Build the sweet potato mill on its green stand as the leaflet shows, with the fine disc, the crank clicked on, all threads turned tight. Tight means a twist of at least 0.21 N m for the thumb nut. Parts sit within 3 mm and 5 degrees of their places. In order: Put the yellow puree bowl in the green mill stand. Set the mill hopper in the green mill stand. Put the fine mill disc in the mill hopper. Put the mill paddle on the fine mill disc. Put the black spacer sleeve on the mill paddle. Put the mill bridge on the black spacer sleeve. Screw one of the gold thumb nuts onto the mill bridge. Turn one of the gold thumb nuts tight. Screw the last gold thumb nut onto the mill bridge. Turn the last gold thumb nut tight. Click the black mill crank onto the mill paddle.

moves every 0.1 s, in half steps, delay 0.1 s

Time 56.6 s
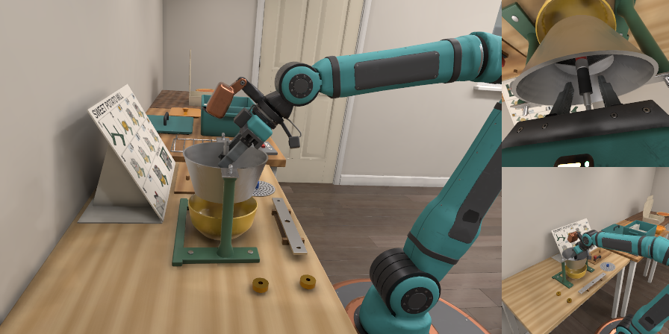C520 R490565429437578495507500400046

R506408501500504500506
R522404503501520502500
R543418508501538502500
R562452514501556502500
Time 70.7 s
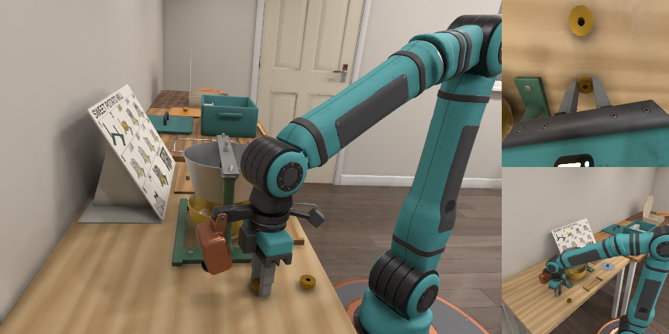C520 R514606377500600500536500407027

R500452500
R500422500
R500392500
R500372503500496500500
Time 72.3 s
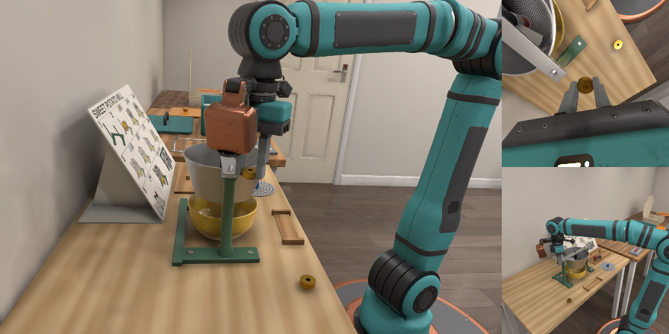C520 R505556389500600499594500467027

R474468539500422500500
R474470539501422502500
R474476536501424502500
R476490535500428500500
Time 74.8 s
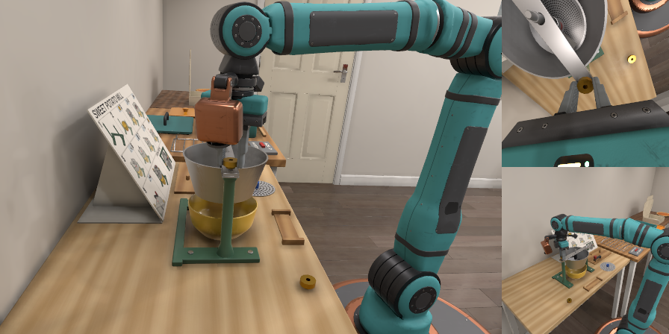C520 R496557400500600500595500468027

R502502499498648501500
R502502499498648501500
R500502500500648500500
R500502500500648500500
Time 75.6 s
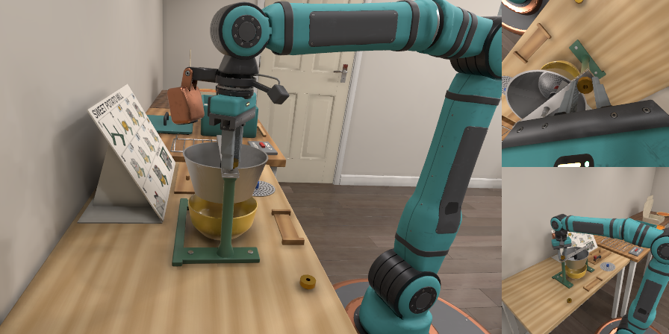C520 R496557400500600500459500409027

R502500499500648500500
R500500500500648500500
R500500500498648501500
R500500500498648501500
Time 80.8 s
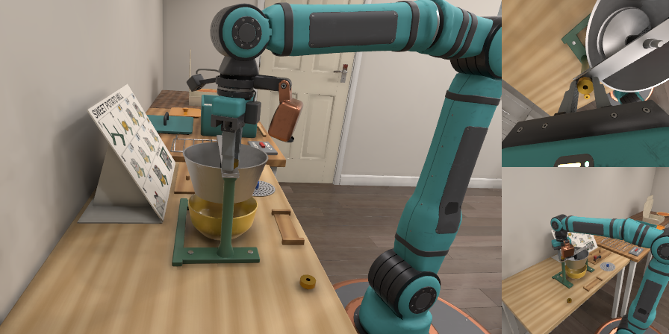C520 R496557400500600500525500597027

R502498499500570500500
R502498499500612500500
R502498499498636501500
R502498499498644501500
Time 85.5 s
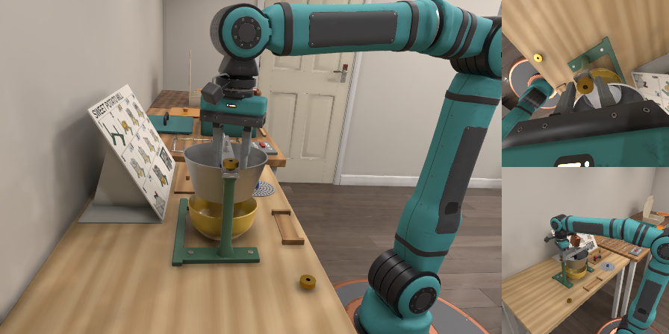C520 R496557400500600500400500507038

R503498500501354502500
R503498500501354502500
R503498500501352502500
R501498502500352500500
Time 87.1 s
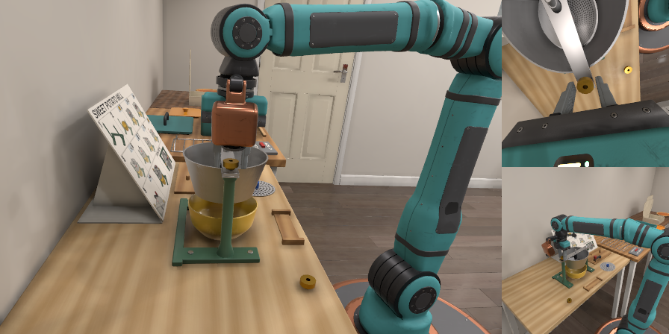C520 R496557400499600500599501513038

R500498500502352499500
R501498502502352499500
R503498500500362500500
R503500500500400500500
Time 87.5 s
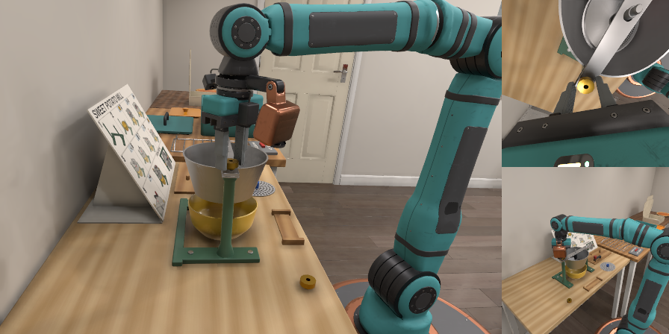C520 R496557400500600500556500583038

R503502500
hold
R501502502500494500500
hold
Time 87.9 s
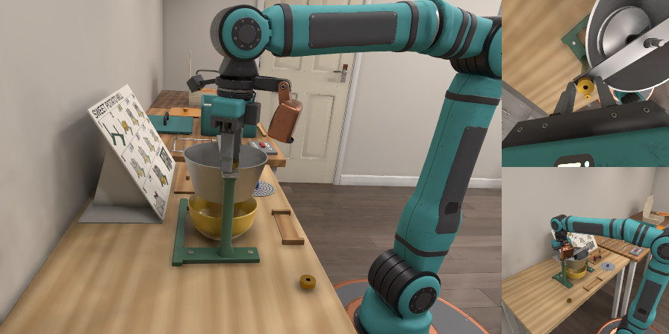C520 R496558400500600500526500597038

R503498500500500500462
hold
hold
hold
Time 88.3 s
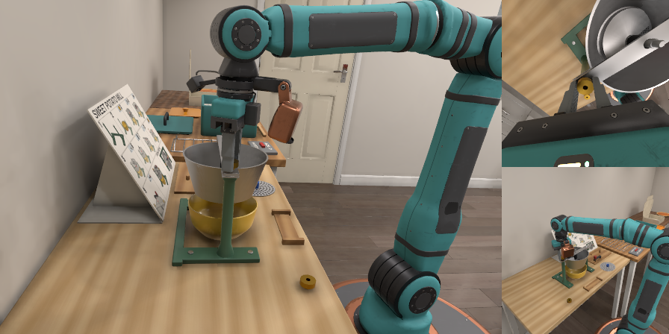C520 R496558400500600500525500597027

R502498499500508500500
R502498499500546500500
R502498499500592500500
R502498499498626501500
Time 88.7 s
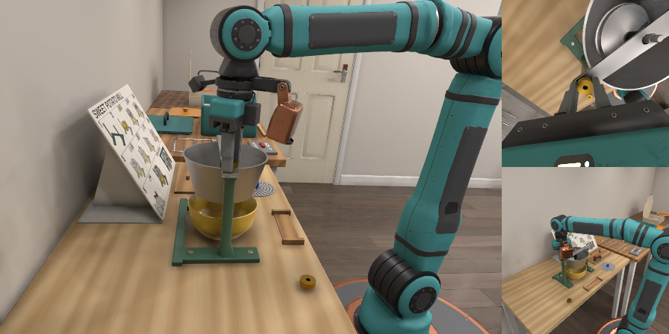C520 R496558400500600500537500593027

R502498499498642501500
R502498499498646501500
R502498499498648501500
R502498499498648501500
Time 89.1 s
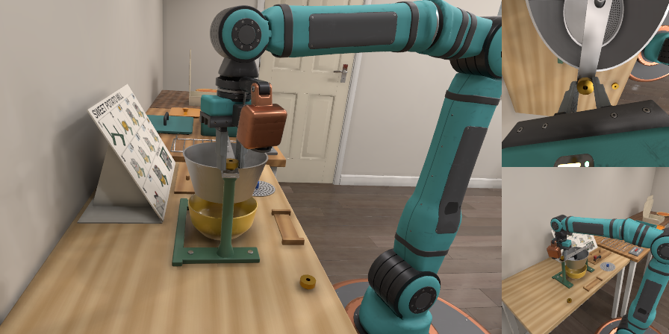C520 R496558400500600500592500540027

R502496499498648501500
R502496499498648501500
R502496499498648501500
R502496499498650501500
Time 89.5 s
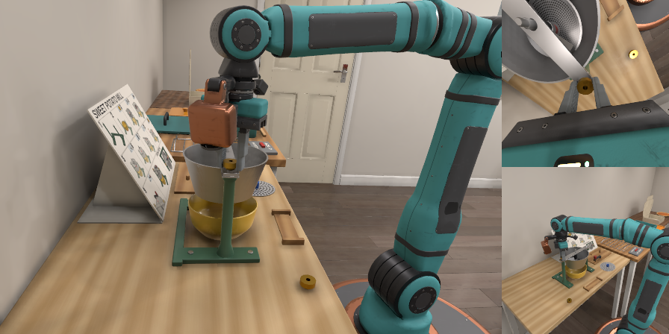C520 R496558400500600500591500459027

R502496499500650503500
R502496499500648503500
R500496500500648503500
R500496500500648503500
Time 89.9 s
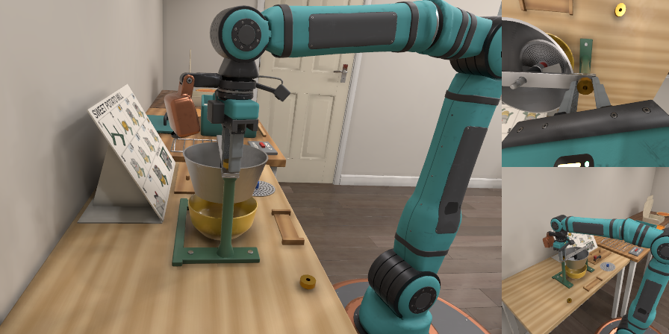C520 R496558400500600500530500405027

R500496500498648501500
R500496500500648500500
R500496500501648502500
R500496500501648502500
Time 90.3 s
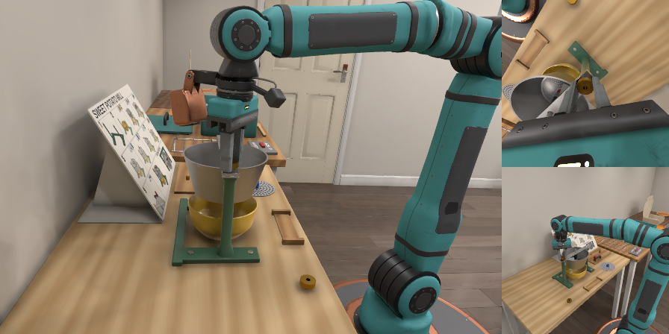C520 R496558400500600500449500414027

R500496500500648503500
R500496500498648501500
R500496500500650500500
R500496500498650501500
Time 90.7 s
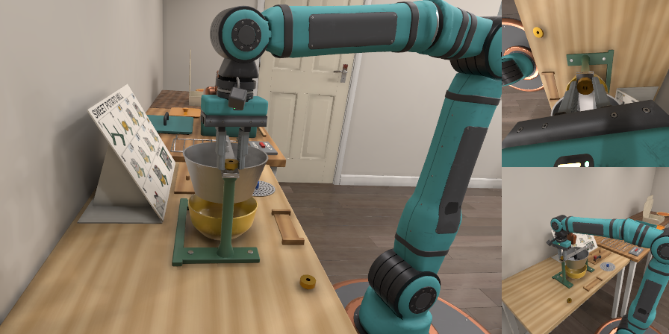C520 R496558400500600500402500480027

R502496499498648501500
R502496499498648501500
R502496499498640501500
R500496500500602500500
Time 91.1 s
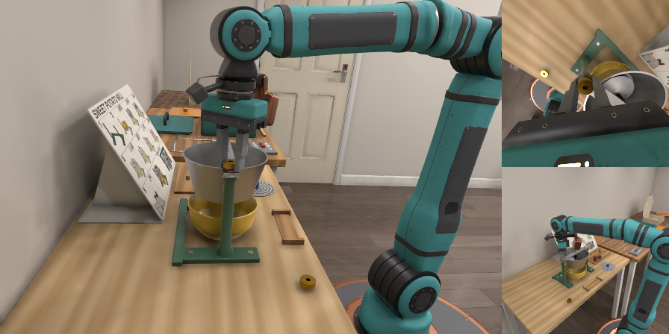C520 R496558400500600500420500560027

hold
hold
R500496500501506502500
hold
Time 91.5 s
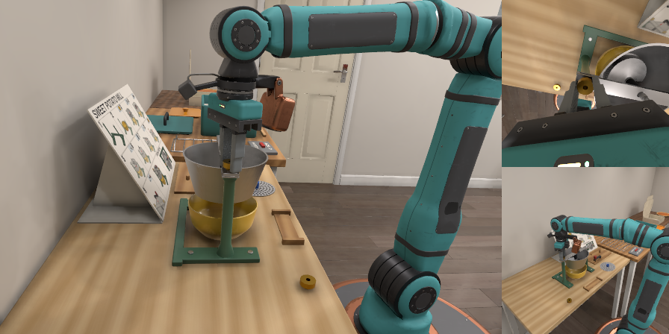C520 R496558400500600500444500583027

hold
hold
R502496499501498502511
hold
hold
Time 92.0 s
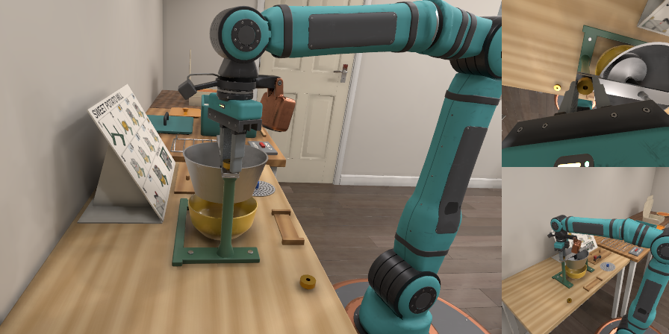C520 R496558400500600500445500584028

hold
R502498503500474500500
R501498502500430500500
R501498502500390500500
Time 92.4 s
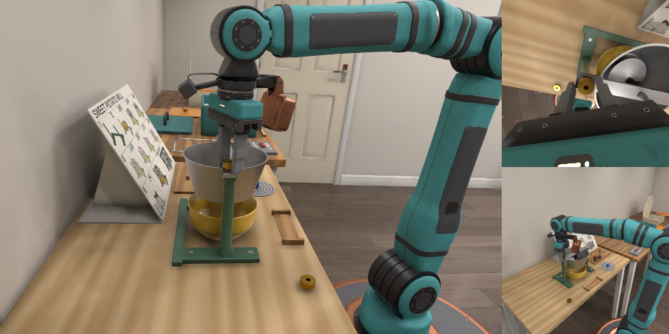C520 R496558400499600501442499582038

R503498500500364500500
R503498500500356500500
R503498500500354500500
R501496502500354500500
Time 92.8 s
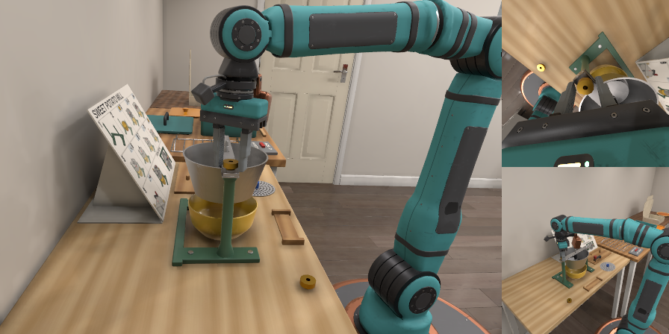C520 R496558400500600500404500527038

R501498502501354502500
R503498500501352502500
R503498500501352502500
R503498500500352500500
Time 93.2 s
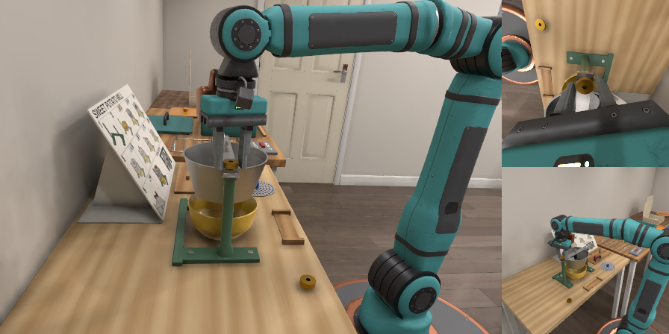C520 R496558400499600500415500447038

R501498502500354500500
R501498502500354500500
R503498500500354500500
R503496500500352500500
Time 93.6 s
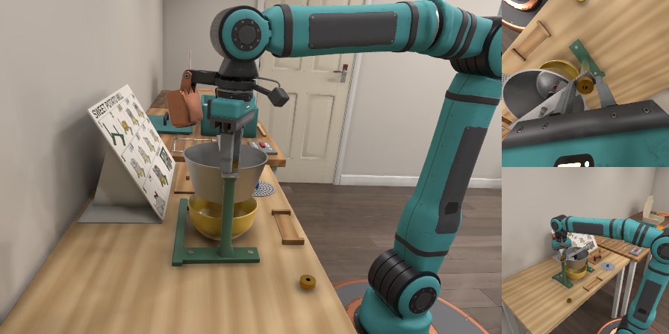C520 R496558400500600500482500402038

R503498500500352500500
R501498502500352500500
R501498502500354500500
R500498500500354500500
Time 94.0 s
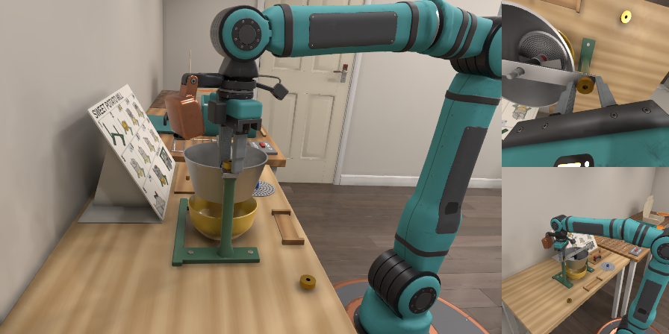C520 R496558400500600500561500421038

R502498499500354500500
R503498500500354500500
R503498500500352500500
R501498502500352500500
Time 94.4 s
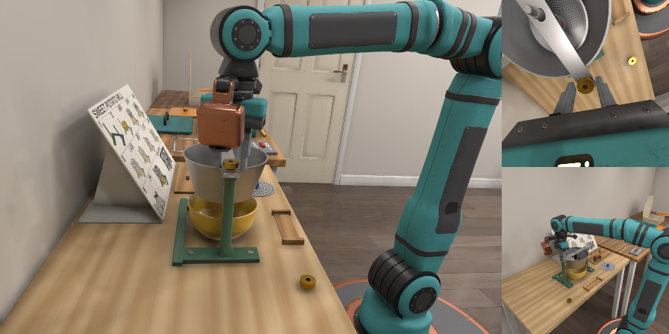C520 R496558400499600500600501492038

R501498502500352500500
R501498502502354499500
R503496500503354500500
R502496499501378502500
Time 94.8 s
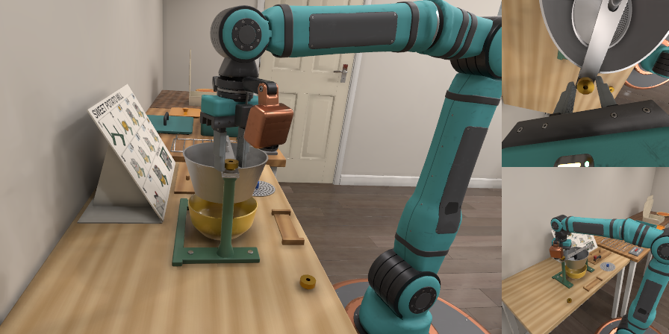C520 R496558400499600500572501569038

R502498499500422500500
hold
hold
R501498502500498500462
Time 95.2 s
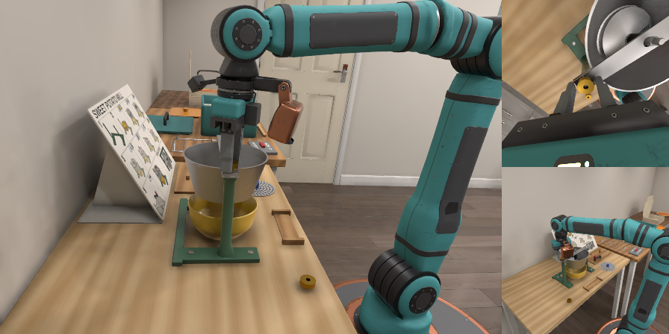C520 R496558400499600500526500596038

hold
hold
hold
R502498499500526500500
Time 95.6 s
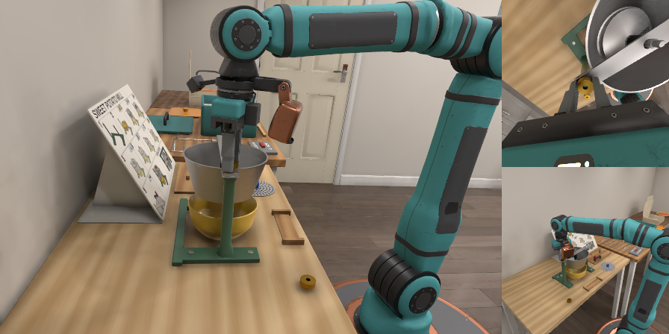C520 R496558400500600500525500597027

R502498499500570500500
R502498499500612500500
R502498499498636501500
R502498499498644501500
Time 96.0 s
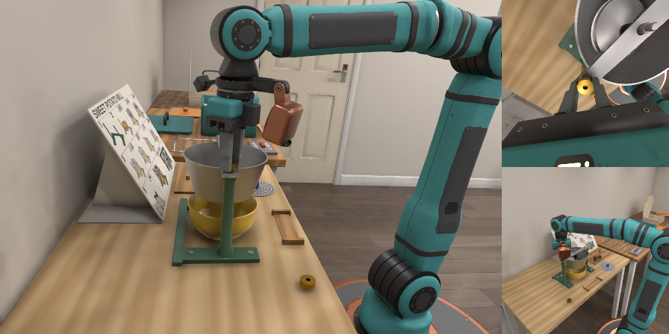C520 R496558400500600500553500585027

R502498499498648501500
R502496499498648501500
R502496499498650501500
R502496499498648501500
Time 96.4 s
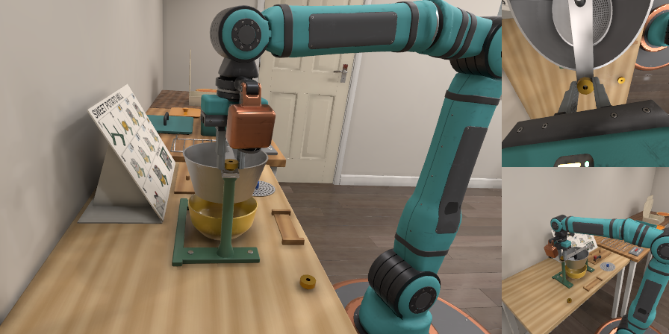C520 R496558400500600500598500520027

R502496499498648501500
R502496499500648503500
R502496499500650503500
R502496499500650503500
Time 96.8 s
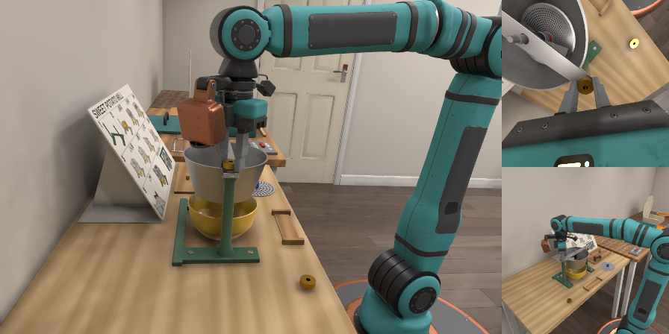C520 R496558400500600500580500441027

R500496500500648503500
R500496500500648503500
R500496500500648503500
R500496500500648503500
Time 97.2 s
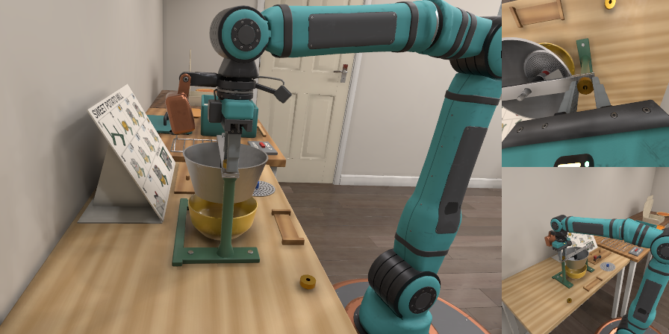C520 R496558400500600500509500400027

R500496500500648503500
R500496500501648502500
R500496500501648502500
R500496500501648502500
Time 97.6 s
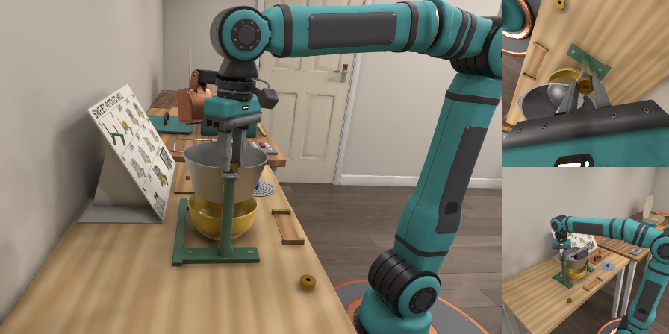C520 R496558400500600500432500426027

R500496500501650502500
R500496500501650502500
R500496500501648502500
R500496500501648502500
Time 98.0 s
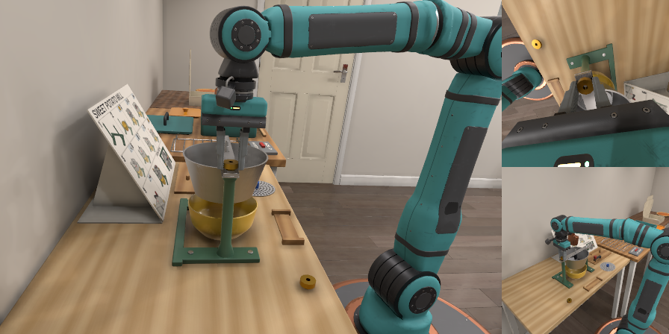C520 R496558400500600500400500501027

R500496500500648503500
R502496499500624503500
R502496499500578503500
R503496500500536500500
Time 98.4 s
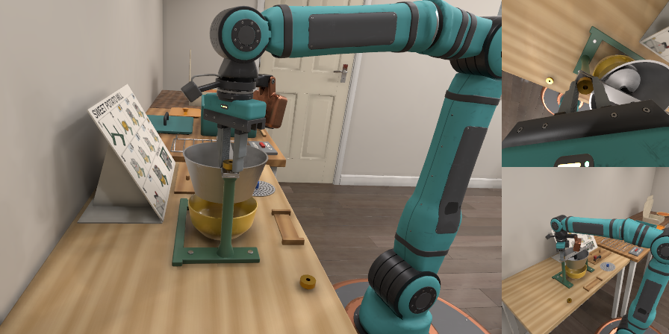C520 R496558400500600500432500573027

R503496500500512500500
hold
hold
R502496499500500500511
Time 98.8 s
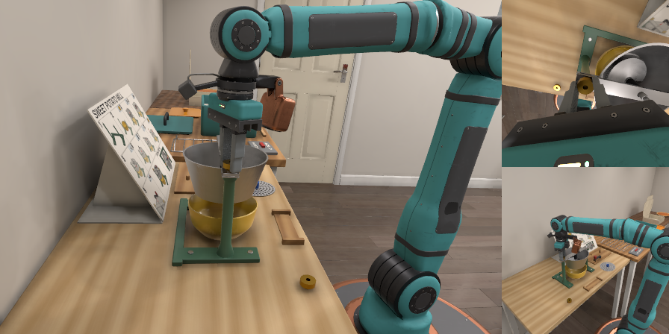C520 R496558400500600500445500583027

hold
R500496500
R501498502
R501498502500492500500
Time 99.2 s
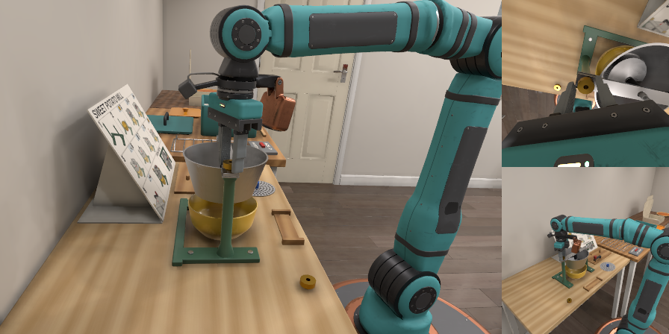C520 R496558400500600500445500583038

R503498500500454500500
R503498500501410502500
R503498500501374502500
R501498502500360500500
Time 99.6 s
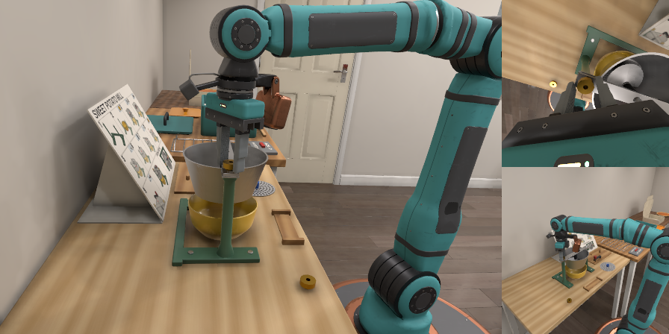C520 R496558400500600500429500570038

R501498502500354500500
R501498502500354500500
R503498500501352502500
R503498500501352502500
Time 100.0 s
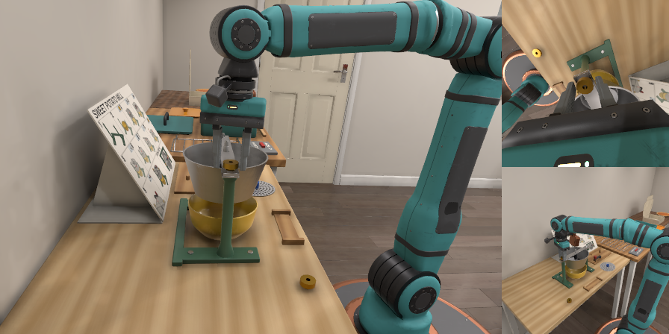C520 R496558400500600500400500497038

R503498500501352502500
R503498500500354500500
R503498500500354500500
R501496502500354500500
